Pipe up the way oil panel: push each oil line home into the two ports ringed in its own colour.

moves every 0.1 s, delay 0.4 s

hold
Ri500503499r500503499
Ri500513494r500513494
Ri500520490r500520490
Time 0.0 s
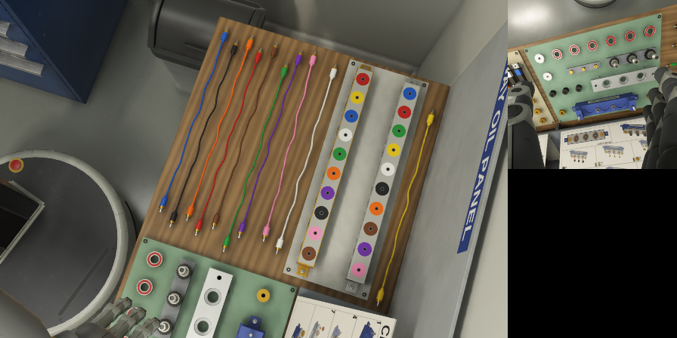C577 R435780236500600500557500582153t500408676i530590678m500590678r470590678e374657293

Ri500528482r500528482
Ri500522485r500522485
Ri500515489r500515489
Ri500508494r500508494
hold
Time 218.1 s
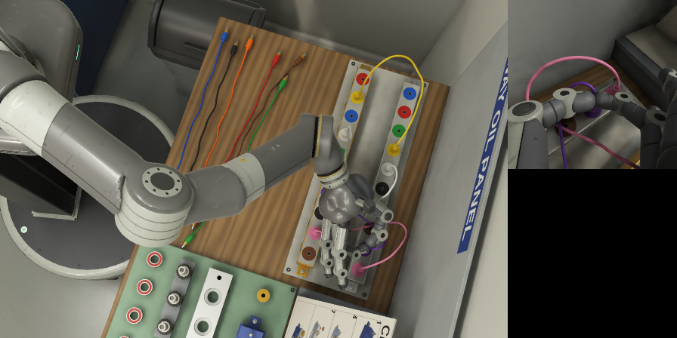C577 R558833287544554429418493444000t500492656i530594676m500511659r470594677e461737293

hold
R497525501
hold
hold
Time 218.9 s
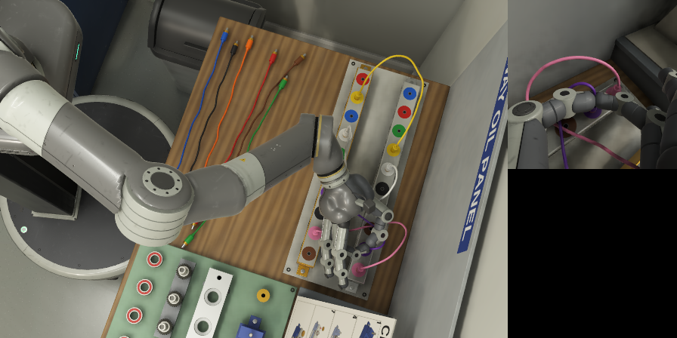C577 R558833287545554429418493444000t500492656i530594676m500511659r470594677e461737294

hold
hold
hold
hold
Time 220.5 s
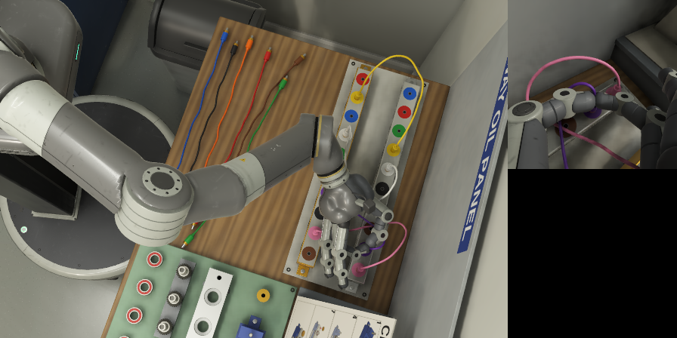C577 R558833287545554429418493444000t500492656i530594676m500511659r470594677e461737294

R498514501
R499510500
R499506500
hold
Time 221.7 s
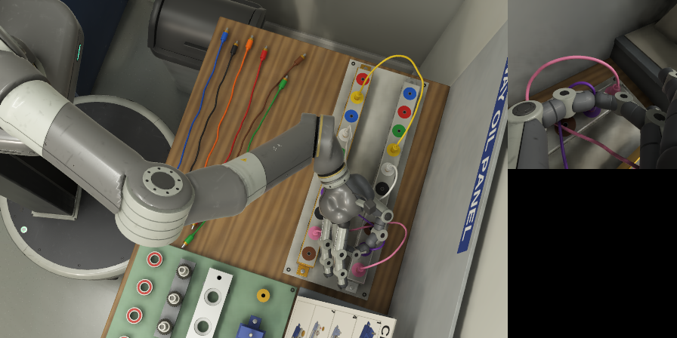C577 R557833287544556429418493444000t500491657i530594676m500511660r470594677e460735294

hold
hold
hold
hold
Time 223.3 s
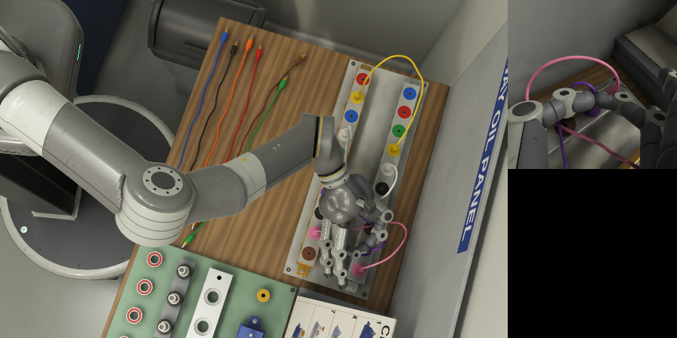C577 R557833287544555429418493444000t500491657i530594676m500511660r470594677e461735294

hold
hold
hold
hold
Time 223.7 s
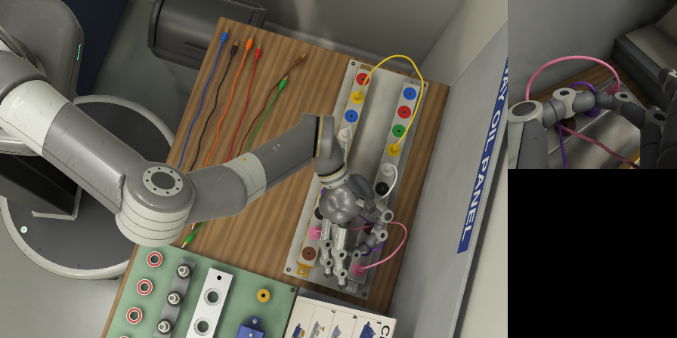C577 R557833287544555429418493444000t500491657i530594676m500511660r470594677e461735294

hold
hold
hold
hold
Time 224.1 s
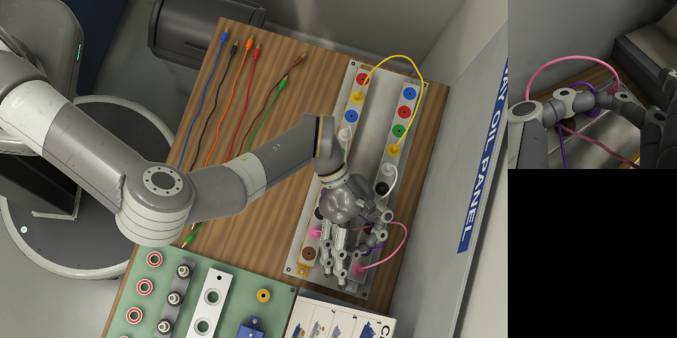C577 R557833287544555429418493444000t500491657i530594676m500511660r470594677e461735294

hold
hold
hold
hold
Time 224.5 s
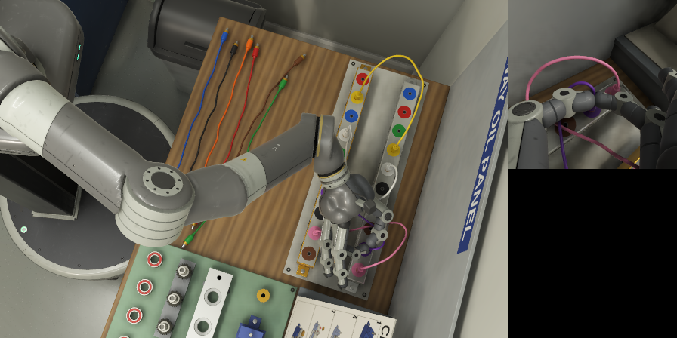C577 R557833287544555429418493444000t500491657i530594676m500511660r470594677e461735294

hold
hold
hold
hold
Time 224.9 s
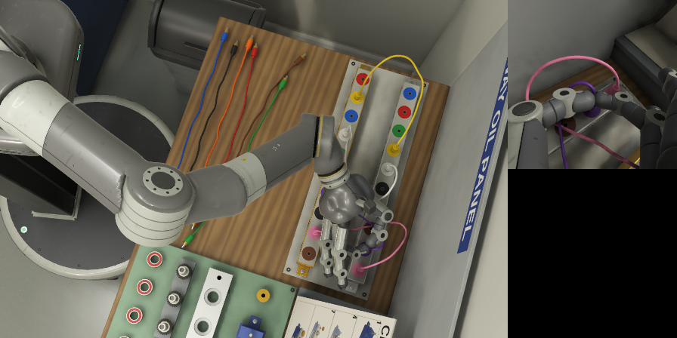C577 R557833287544555429418493444000t500491657i530594676m500511660r470594677e461735294

hold
hold
hold
R500504500
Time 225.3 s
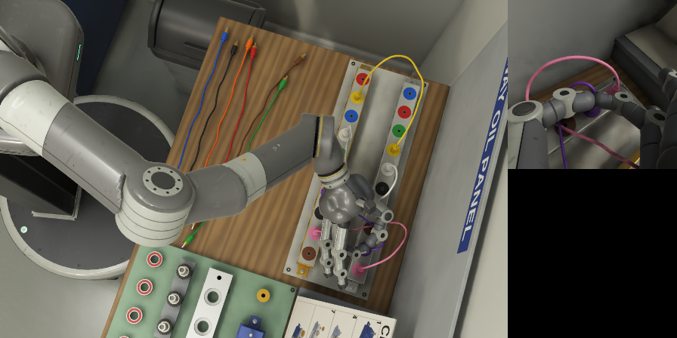C577 R557833287544555429418493444000t500491657i530594676m500511660r470594677e461735294

R500503500i500501500r500501499
R500502500t500504497i500508496m500489494r500508496
Rt500496499i500517491m500499498r500519490
Rt500490500i500522487m500506499r500521488
Rt500489501i500520487m500508500r500516489
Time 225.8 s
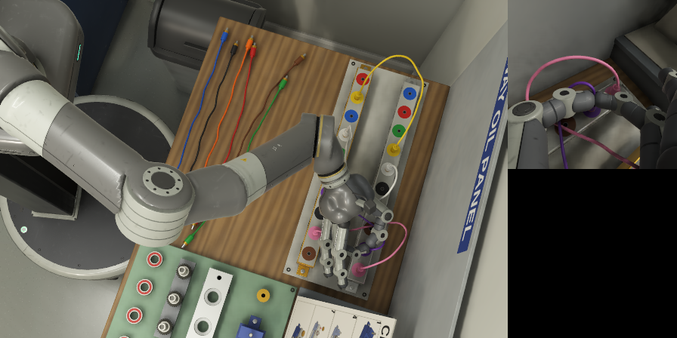C577 R557833287544556429418493444000t500491657i530595676m500511660r470594677e460735294

Rt500489502i500515488m500509501r500511491
Rt500492501m500504501r500511491
Rt500494501
Rm500499500
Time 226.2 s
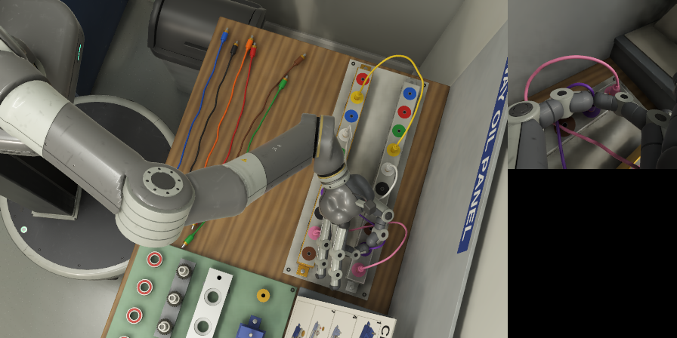C577 R557833287543556429418493444007t500484657i530616664m500514659r470614666e460735294

hold
R500499502i500501500
R499493507501500500500t500500501e498498498
R499485513504500499500t500501500
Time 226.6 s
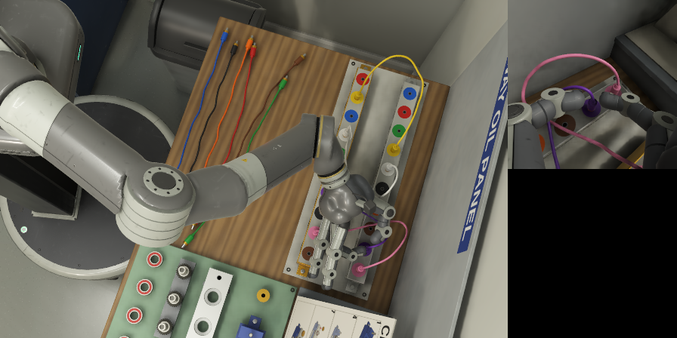C577 R557833287543556429418493444018t500477658i530624657m500518660r470625657e460735294

R502477521509500498500t500502500
R506470530514500497500t500503499
R508466533516500496500e489479494
R508463532517500496500e488481493
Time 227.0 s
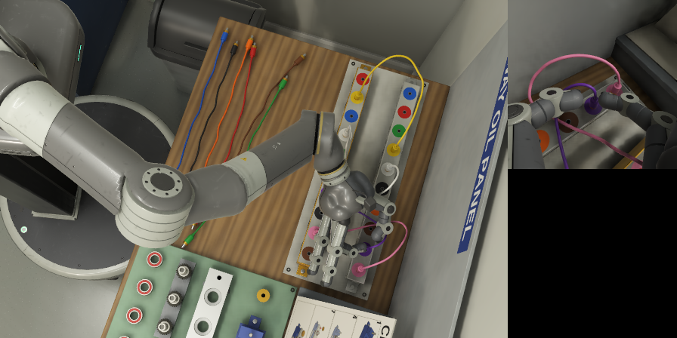C577 R557829291544559432418497443018t500477659i530625657m500518660r470625657e460733293

R507460529517500497500e487480493
R507459529516500497500t500501500e487481494
R506460527513500497500e490483497
R506462524510500498500e493484500
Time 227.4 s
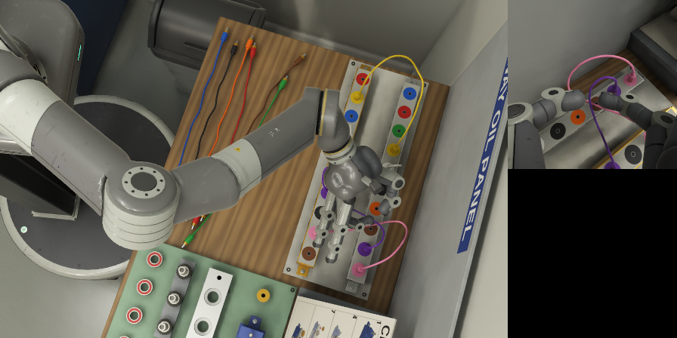C577 R560815304548569446418513445016t500479658i530625657m500518660r470625657e455724291

R505471518508500498500
R504482512505500499500
R502492505
R501497502
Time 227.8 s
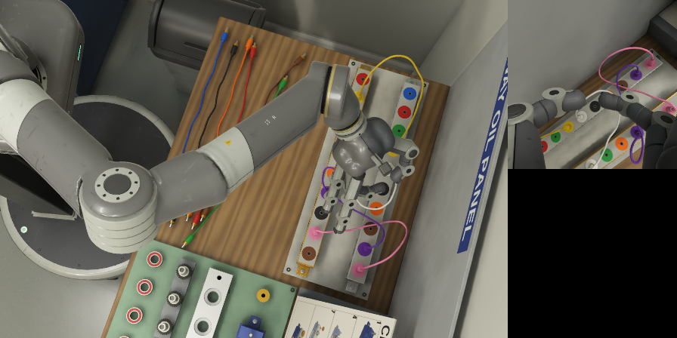C577 R564796318551577461419529449015t500480658i530625657m500518660r470625657e451715290

hold
hold
hold
R499500500501500500500
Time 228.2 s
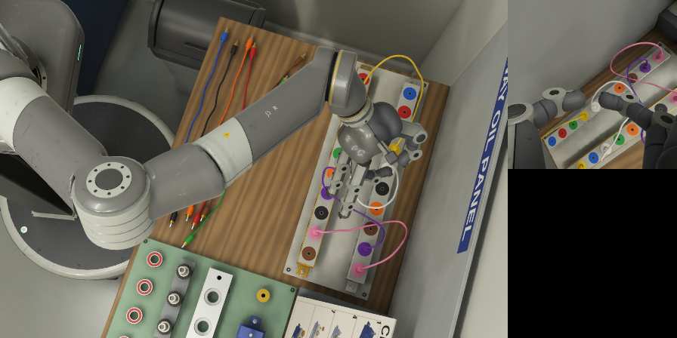C577 R564793320551578464419530450015t500480658i530625657m500518660r470625657e450713291

R496501505502502501500
R492502511504505503500
R488504518506509505500
R485505522508511506500e509496512
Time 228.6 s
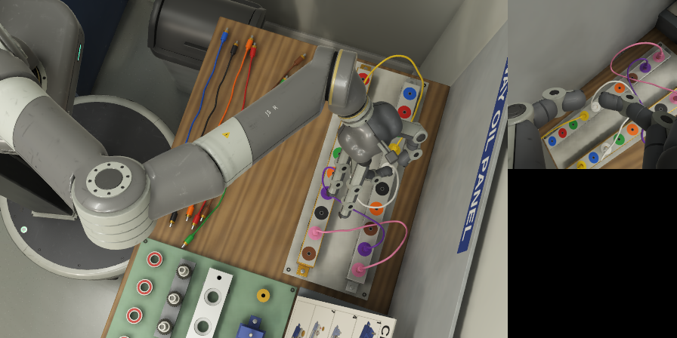C577 R564793320551578464419531451015t500480658i530625657m500518660r470625657e450713290

R483505524509512507500e509497512
R483505524510512508500e509496513
R483505525509512508500e508495513
R482505525509513508500e508496513
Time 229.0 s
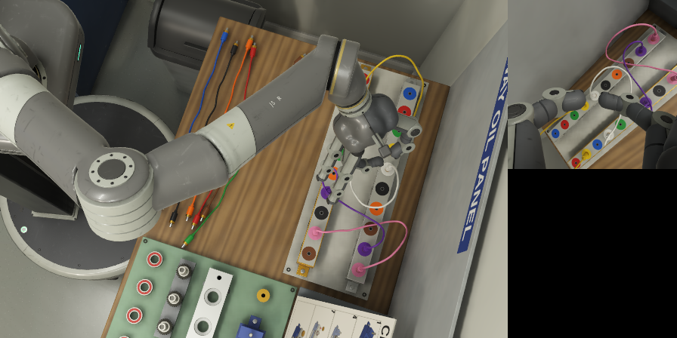C577 R558795329540585466411529466015t500480658i530625657m500518660r470625657e453711294

R482505525510513508500e507498511
R483506524510512508500e506499509
R483506524509512507500e506500508
R482506524509512507500
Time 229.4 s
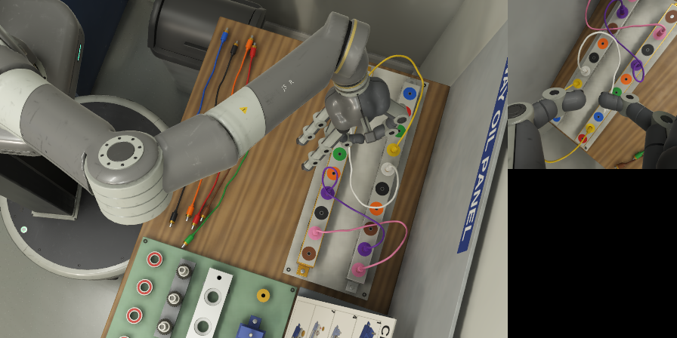C577 R551797339526592472404523485015t500480658i530625657m500518660r470625657e456709300

R481508526510512508500
R481510526510512508500
R481514527510512508500
R479518529510512507500e506511500
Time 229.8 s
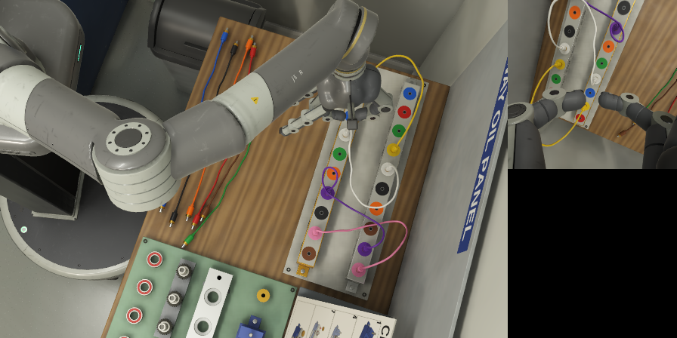C577 R541800352510598484401512509015t500480658i530625657m500518660r470625657e459708303

R478522529509512507500e506515498
R477526529509511507500
R478529528508510506500
R479531528507509505500
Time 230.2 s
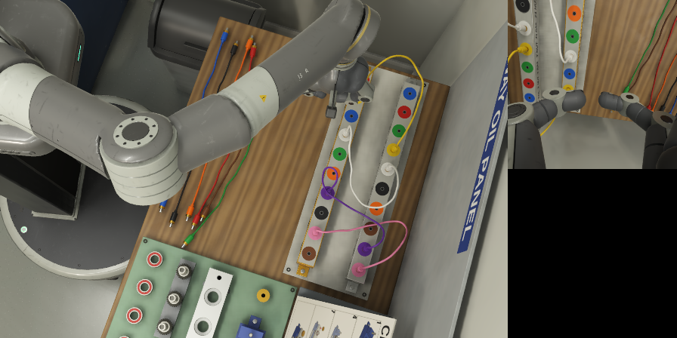C577 R534806363499600496404500527015t500480658i530625657m500518660r470625657e461711305

R481530527507508505500e507521499
R482528524507507505500e506523497
R486521518505505503500e504516498
R490513512503503502500e502510499
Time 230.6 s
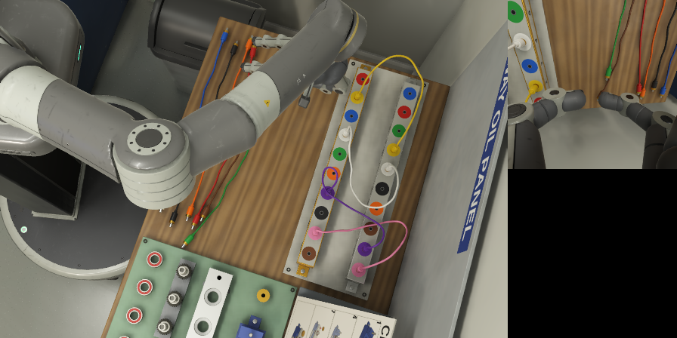C577 R524819376490599509410487541015t500480658i530625657m500518660r470625657e464717305

R495506505502502501500
R499502501
hold
hold
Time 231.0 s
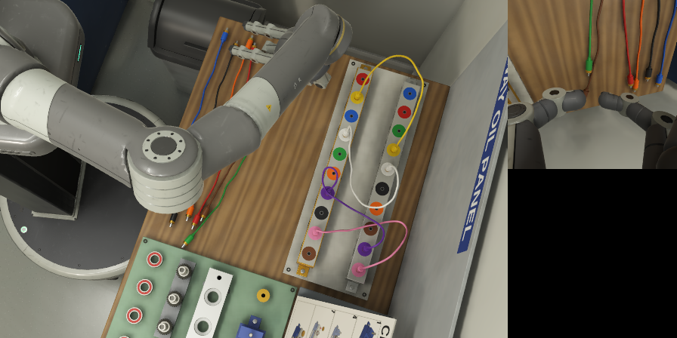C577 R517828385486597517415479547015t500480658i530625657m500518660r470625657e466724304

R498508496
R496518491
R494527487
R493530486500501500500e497519489
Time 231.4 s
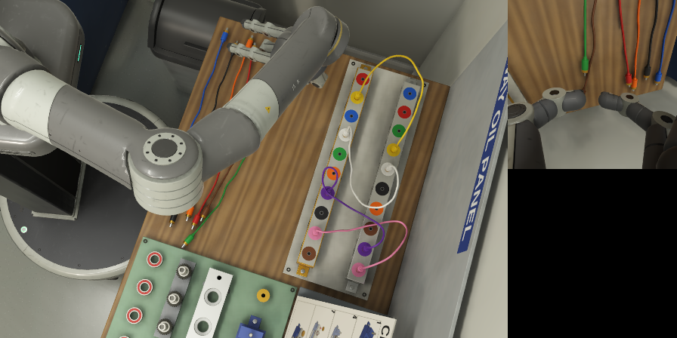C577 R517829386486597518415478548015t500480658i530625657m500518660r470625657e466725304

R493529488
R496525491
R498519495
R499513499
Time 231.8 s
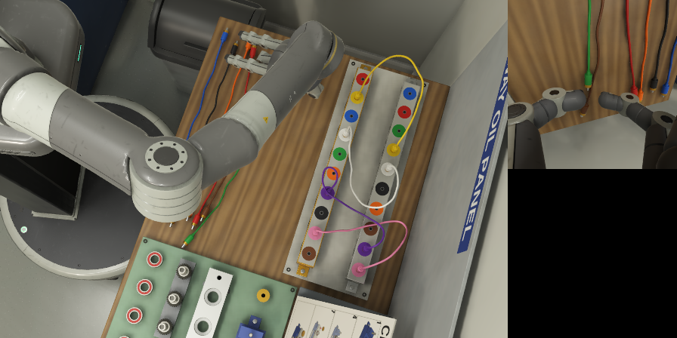C577 R514841380485597518415478549015t500480658i530625657m500518660r470625657e465731301

R499506500
R500502500
hold
Rt500504500m500496500
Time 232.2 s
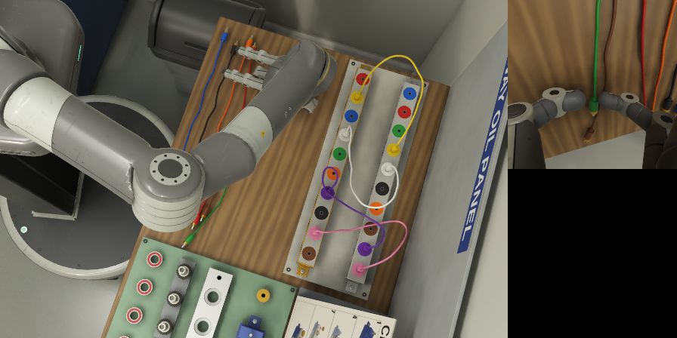C577 R513849378485597519415478549015t500480658i530625657m500518660r470625657e465736299

Rt500505500m500495500
hold
Rt500504500m500495500
Rt500504500m500495500
Rm500495500
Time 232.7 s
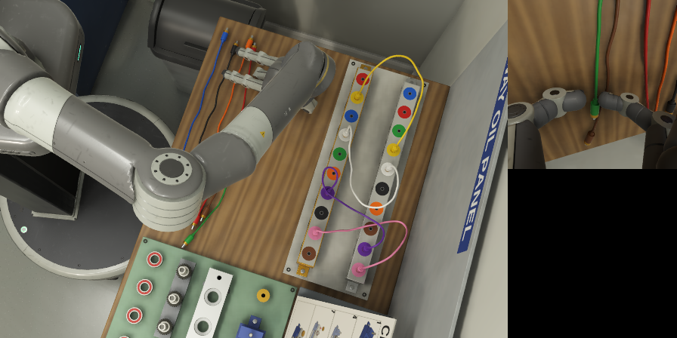C577 R513849378486597518415478549010t500482658i530625657m500515660r470625657e465736300

Rt500504500m500495500
Rt500504500m500495500
R500499500t500504500m500495500
R500498500t500505499m500494499
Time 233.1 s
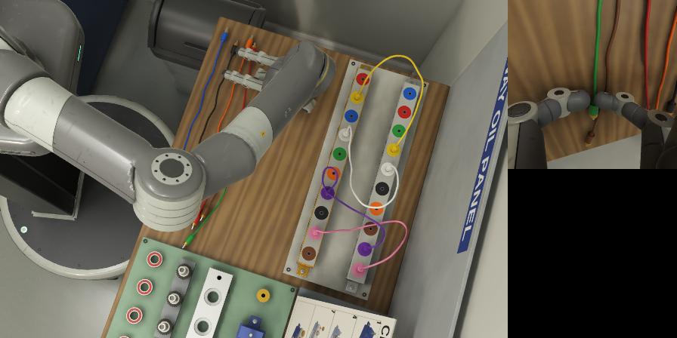C577 R513849378486597518415478549001t500486658i530625657m500510660r470625657e465736300

R500497500t500502498m500495497r500499501
R500493500t500505496i500496504m500491494r500496504
R500489500t500506496i500492507r500491508
R500484500i500491507r500491508e498492499
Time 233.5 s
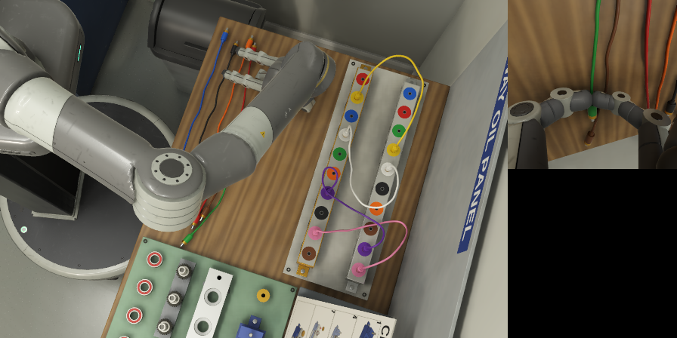C577 R513849378486597518415478549000t500488659i530625657m500508661r470625657e465736300

R500479500i500490508m500491495r500492507e496489497
R500478500i500491506r500491507e496487498
R499482500i500492505r500493505e497489499
R499490501i500494504
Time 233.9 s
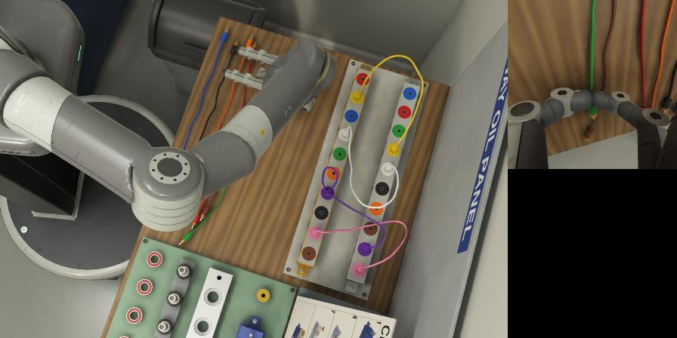C577 R513845378486597518415478549000t500488659i530620662m500507661r470620661e464733299

Ri500492505r500497502
Ri500492505r500497502
Ri500495503
Ri500497501
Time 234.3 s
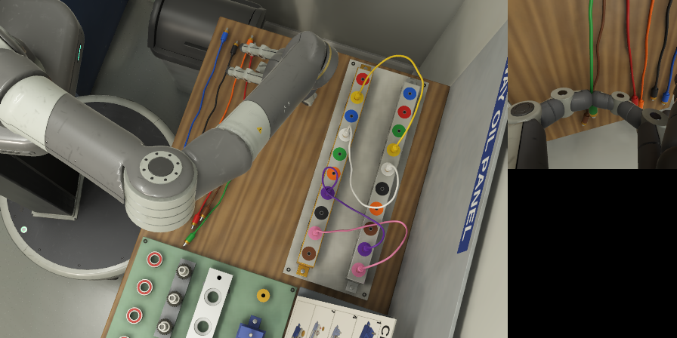C577 R513836378486597518415479549000t500488659i530608670m500507661r470610669e463728298

hold
R500500500i500498501
Ri500496502
hold
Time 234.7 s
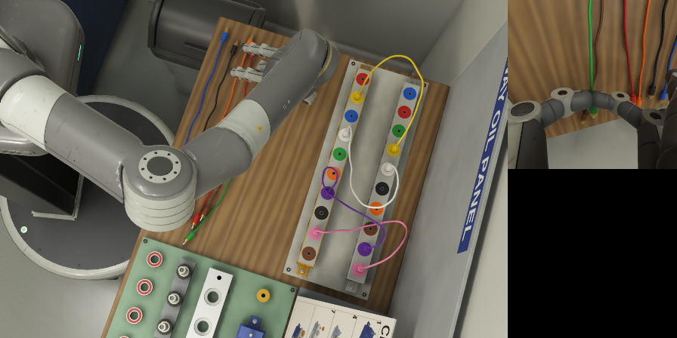C577 R513836378486597518415478549000t500488659i530602674m500507661r470607671e463728298

hold
hold
Ri500499500
hold
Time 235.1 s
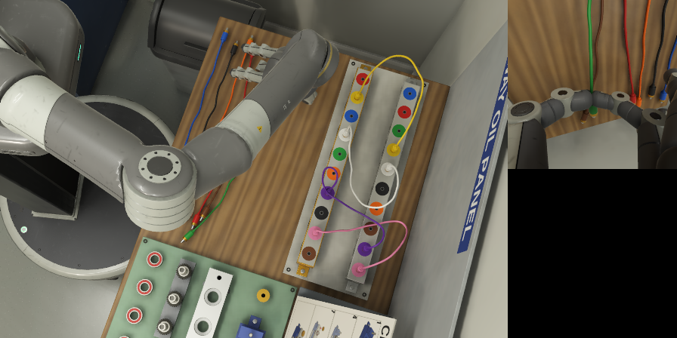C577 R513836378486597518415478549000t500489659i530598675m500507662r470607671e463728299

Ri500498500
hold
hold
hold
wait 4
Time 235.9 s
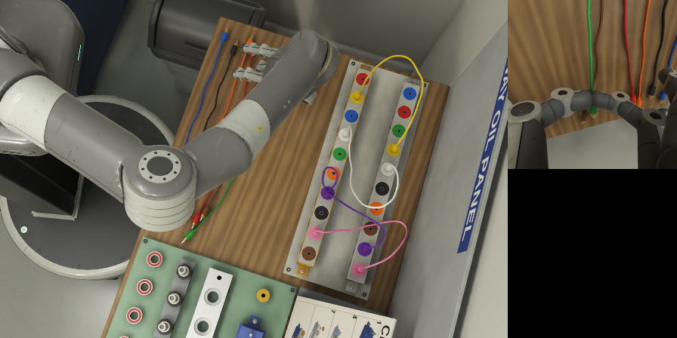C577 R513836378486597518415478549000t500489659i530594676m500507661r470607671e463728298

hold
R505496499498497499500
R510491498495494499500
R515486497492491499500
R520483496490488498500
R522481496489487498500
R522480496488487498500t500507495m500489493e511489527
R522481496488487497500t500508495m500488492
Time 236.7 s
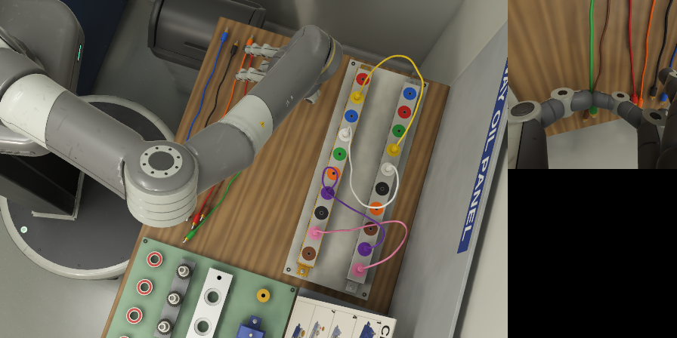C577 R517833377486598511411483543000t500489659i530594676m500507661r470607671e466725303

R523481495488487497500m500486491
R523481495488486498500t500509494m500485490
R522483495488486498500t500510493m500484489
R522485494489487497500
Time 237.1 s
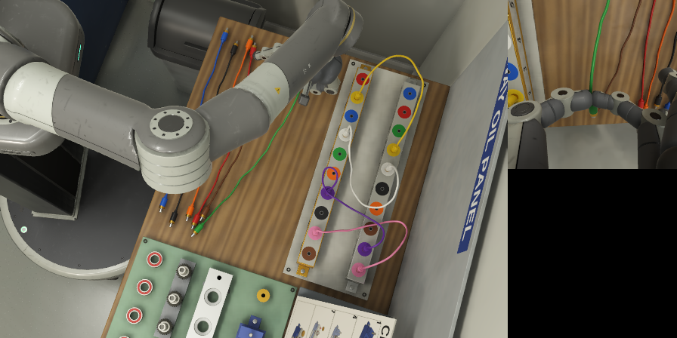C577 R527825374489599491404491526000t500489659i530594676m500507661r470607671e471720315

R523486494489487497500e506499519
R523488493488487497500e506502518
R523490493488487497500
R523491492488487497500
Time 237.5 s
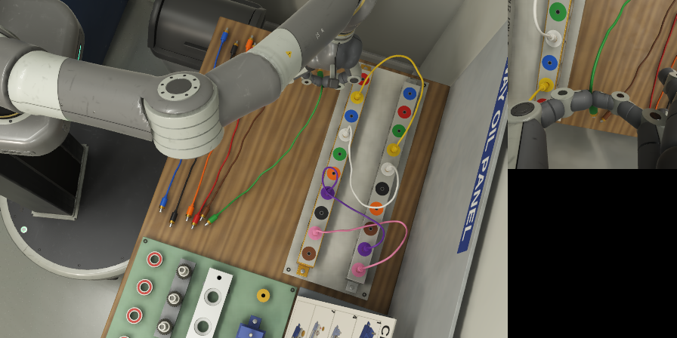C577 R536817372495596474400497508000t500489659i530594676m500507661r470607671e474716326

R523492492489487497500
R523495491489486498500
R524498490488486497500e505510508
R525500490488487497500
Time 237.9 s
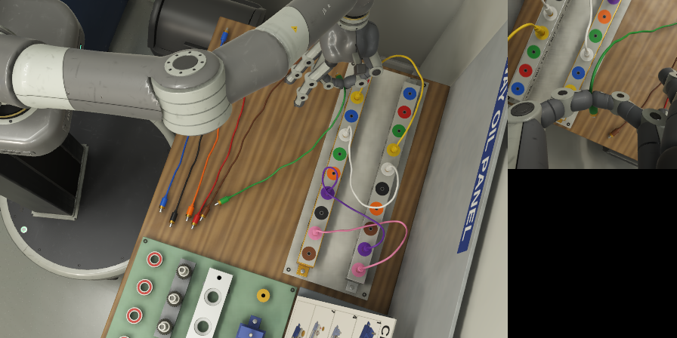C577 R547812368505590458401500488000t500489659i530594676m500507661r470607671e476717334

R525501488489487497500
R525503488489486497500
R525504487489486497500
R526506487489486497500e503514499
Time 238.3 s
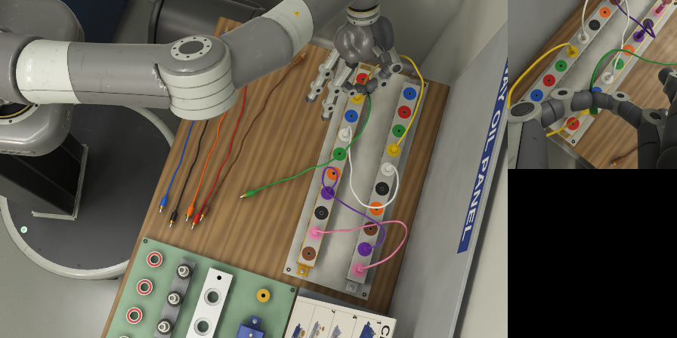C577 R558810364518581445405499468000t500489659i530594676m500507661r470607671e479721338

R525509487489486497500e503516497
R525512487489487497500e503516499
R524515487490487497500e503516498
R518520490492489497500e502516497
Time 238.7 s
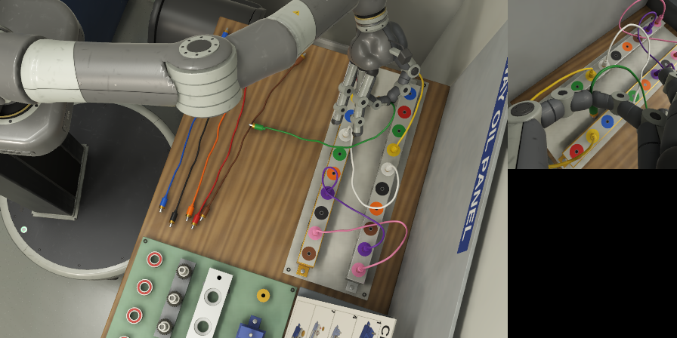C577 R570811358533570437414494449000t500489659i530594676m500507661r470607671e480726340

R512523493495493498500e502518499
R506524497498496499500
R502524500
R499522500t500509494m500486491r500499500
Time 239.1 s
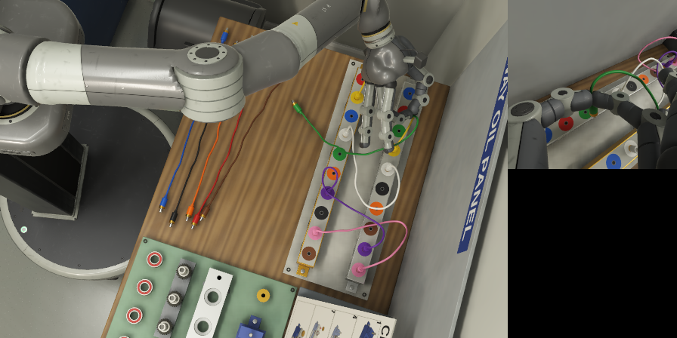C577 R581816352547558434425487435000t500489659i530594676m500507661r470607671e481733340

R499517499t500508495m500487492
R500510500t500505497i500499501m500491495r500498501
R500503500r500495502
Rr500495503
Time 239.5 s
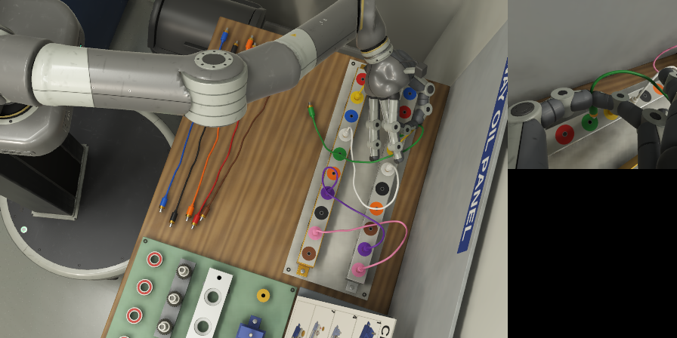C577 R583828351551556434428486432000t500489659i530594676m500507661r470606671e482740341

Rr500495502
Ri500501500r500495502
Rr500497501
Rr500496502
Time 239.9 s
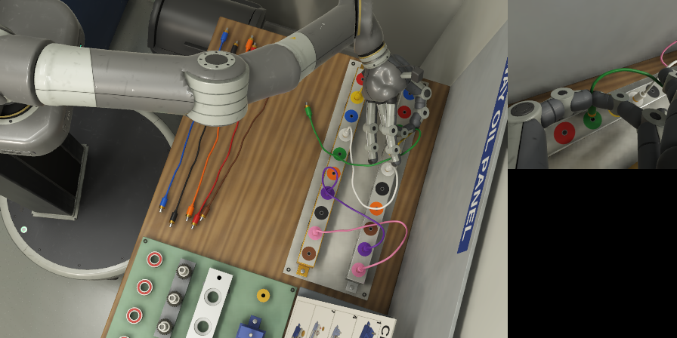C577 R584830351551556435428486432000t500489659i530594677m500507661r470603673e483742342

hold
hold
hold
Rr500499500
